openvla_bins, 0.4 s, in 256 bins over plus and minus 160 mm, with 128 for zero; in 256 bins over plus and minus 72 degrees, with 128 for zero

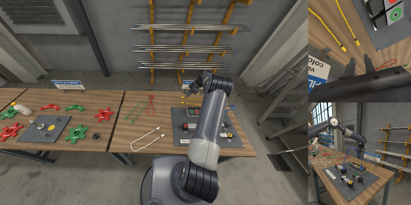R 293 -70 905, -39 55 74, -27 70 -66, 26. Base. Head 4 50. Camera 767, 0 -64 -77

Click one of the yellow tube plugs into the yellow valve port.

122 142 144 134 121 131 61 128 128 128 128 128
